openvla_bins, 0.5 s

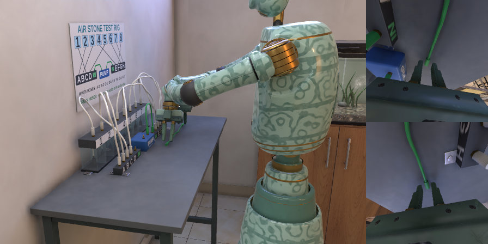R -5 -4 1720, 10 80 59, -97 -5 22, 22. L -66 69 1464, -9 98 -16, 97 5 -22, 22. Base. Camera 1304, 0 -96 -28

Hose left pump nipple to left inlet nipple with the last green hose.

128 136 130 128 128 128 51 128 136 130 128 128 128 51 128 128 128
